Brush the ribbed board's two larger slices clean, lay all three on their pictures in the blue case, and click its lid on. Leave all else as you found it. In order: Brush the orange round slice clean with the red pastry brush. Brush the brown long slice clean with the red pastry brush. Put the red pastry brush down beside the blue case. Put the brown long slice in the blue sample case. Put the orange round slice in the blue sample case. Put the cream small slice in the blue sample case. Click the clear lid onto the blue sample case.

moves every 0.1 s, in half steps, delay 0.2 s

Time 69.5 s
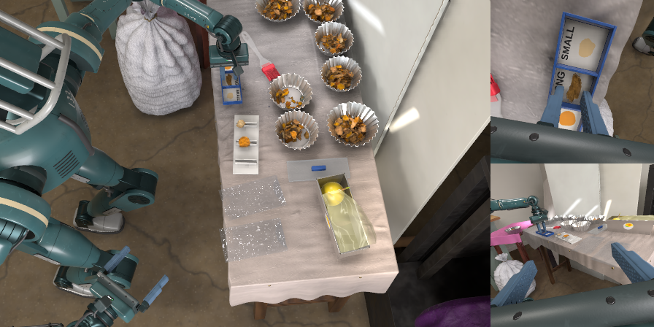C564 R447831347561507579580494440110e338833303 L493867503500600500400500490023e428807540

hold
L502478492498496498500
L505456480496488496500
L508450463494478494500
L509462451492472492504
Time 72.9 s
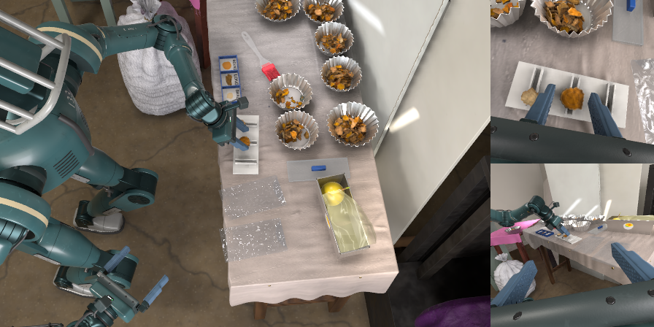C564 R447831347561507579580494440110e338833303 L505863446555583499498500400048e447830514

L500510500500500500497
L500506498
hold
L500502500
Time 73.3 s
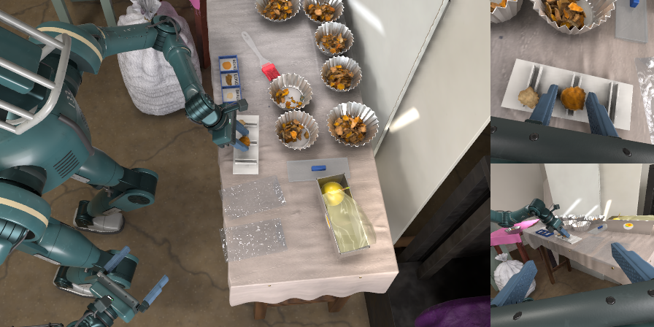C564 R447831347561507579580494440110e338833303 L505865446556583499498500400042e447831515

L500502502500500500497
hold
L500500500500500500497
hold
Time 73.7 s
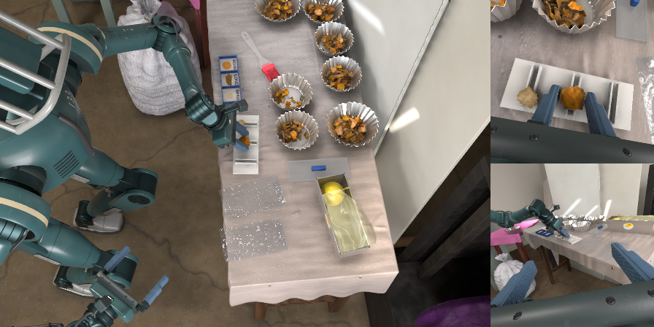C564 R447831347561507579580494440110e338833303 L505865446556583499498500400039e447831515

L500500500500500500497
hold
hold
hold
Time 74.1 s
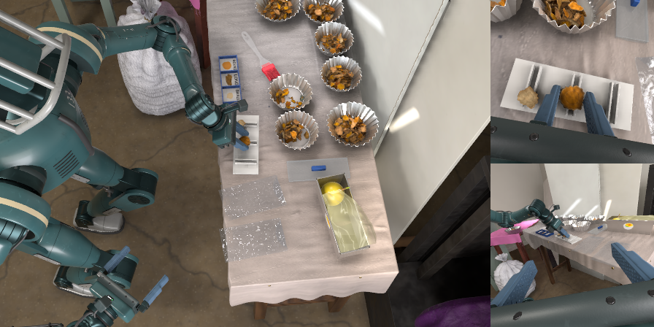C564 R447831347561507579580494440110e338833303 L505865446556583499498500400034e447831515

L500500500500500500497
L500500500500500500496
L500500500500500500509
L500500500500500500497
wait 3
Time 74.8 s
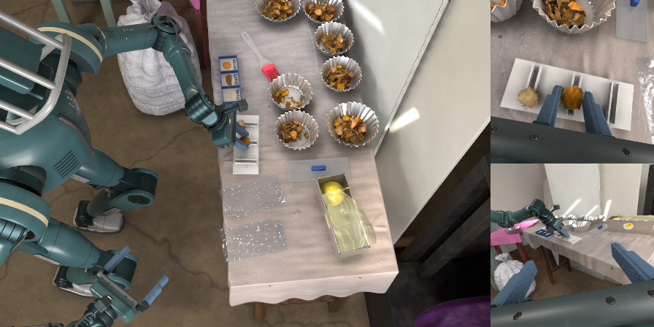C564 R447831347561507579580494440110e338833303 L505865446556583499498500400031e447831515

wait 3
L499476514500502500500
L496456530500506500500
L493450552500512500500
L490460569500520500500
L487474583500524500500e437434590
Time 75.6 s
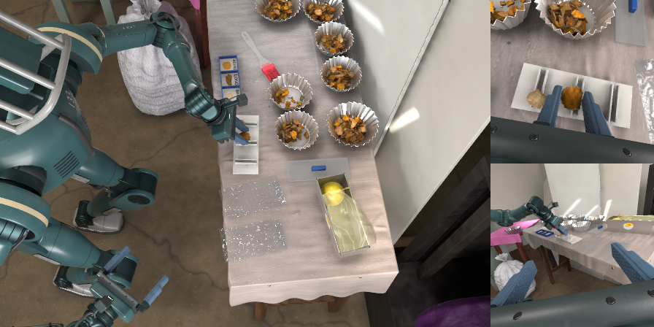C564 R447831347561507579580494440110e338833303 L505861449556583498496500400031e446829518

L483488591500528500500
L483496595500530500500
L483500595498530500500
L485500595498530500500
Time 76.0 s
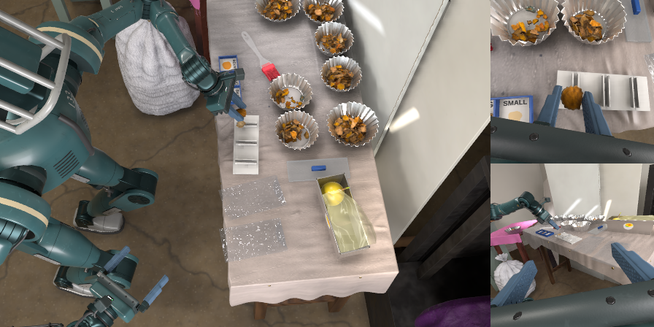C564 R447831347561507579580494440110e338833303 L502855466555583489480500402031e433816535

L484500597500530500500
L483500595500530500500
L483502593500530500500
L485508589500528500500
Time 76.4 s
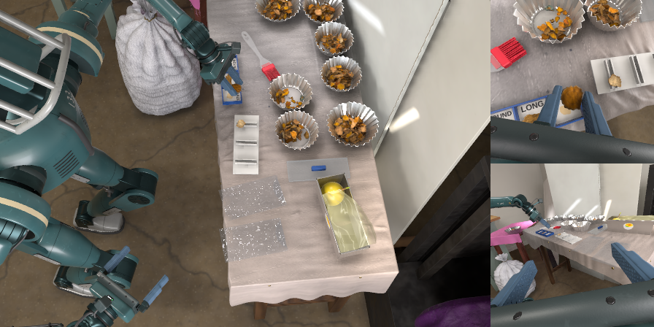C564 R447831347561507579580494440110e338833303 L498855486550583477459500409031e415798547

L487514583500524498500
L486526573500518498500
L490534561500514500500
L494526536
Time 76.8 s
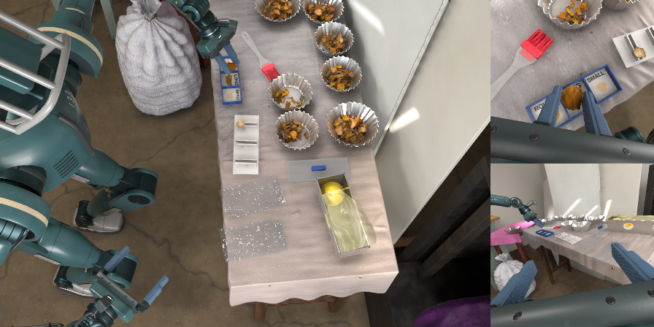C564 R447831347561507579580494440110e338833303 L495857507545583467441500419031e404784549

L497510512500504500500
hold
hold
L498512498
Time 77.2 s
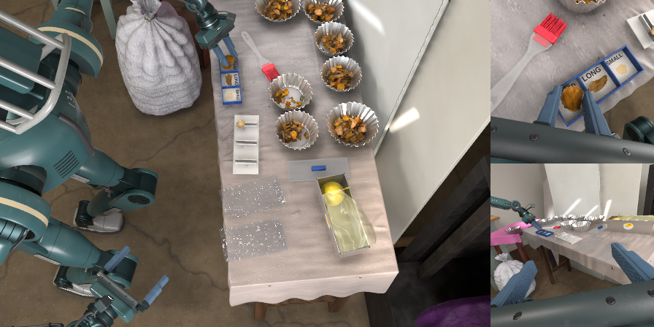C564 R447831347561507579580494440110e338833303 L494861513543583465437500423031e404784549

L496520498
L496518498
L498508500500500500508
L500504500
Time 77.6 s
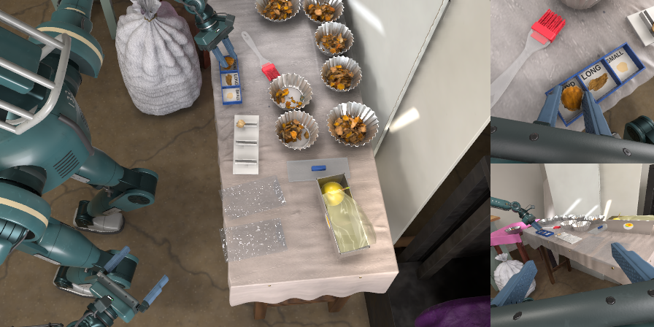C564 R447831347561507579580494440110e338833303 L493864513543583465437500423031e405785549

L500502500
hold
hold
hold
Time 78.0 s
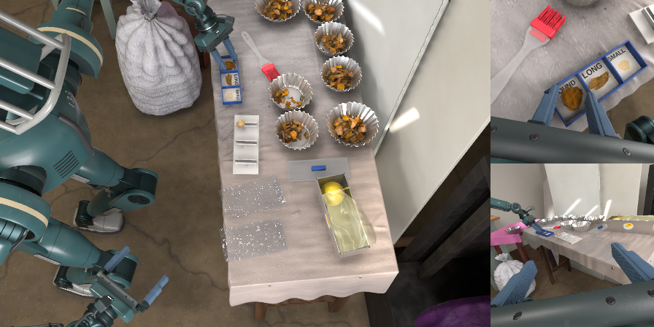C564 R447831347561507579580494440110e338833303 L493864513543583465437500423039e405785549

L502480492502498500500
L503460480502494500500
L508454457500486500500
L512464435500478502500
L515478419500472502500
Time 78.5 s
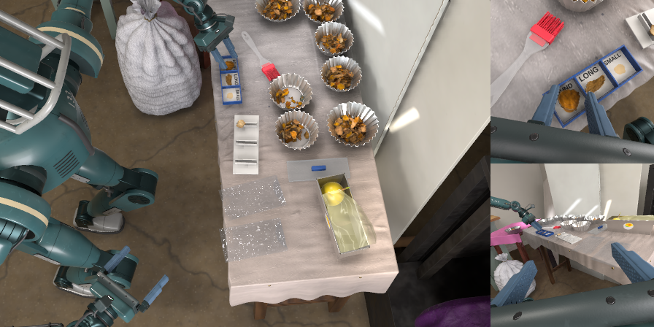C564 R447831347561507579580494440110e338833303 L493860511544583466438501421039e404784549

L517492415500466500500
L517500415500464500500
L519500413500464500500
L517500415500464500500e572594470
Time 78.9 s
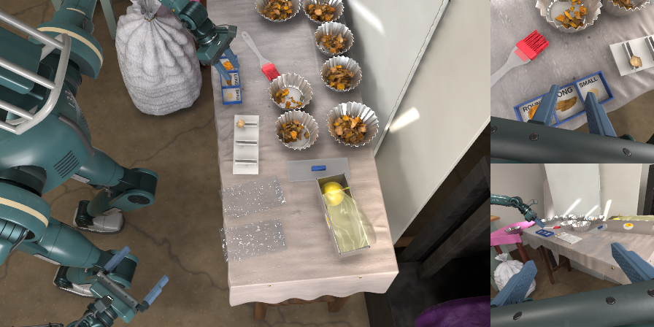C564 R447831347561507579580494440110e338833303 L496855495549584475454500411039e409789548

L517500413500464500500e583594453
L517506415500466500500e587590439
L513514419500468500500
L512530429500474500500
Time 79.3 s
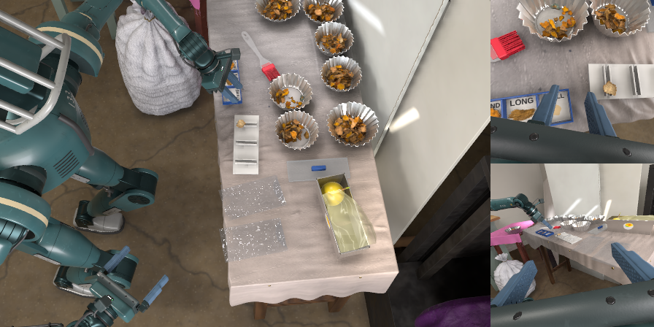C564 R447831347561507579580494440110e338833303 L500855477554584488478500402039e424809542

L509538441500482502500
L504530466
L501510488500498500500
hold
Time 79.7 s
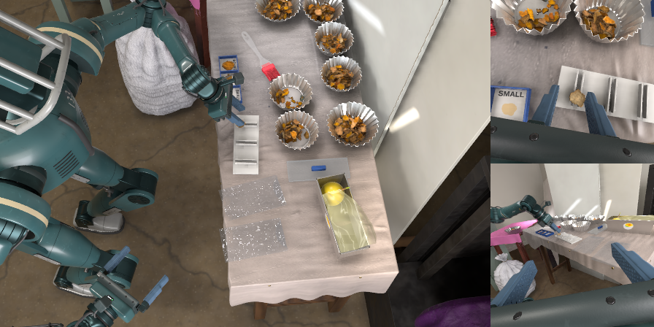C564 R447831347561507579580494440110e338833303 L503862461555584499498500400039e439826527

hold
L500512502500500500497
L502520502
L502518502
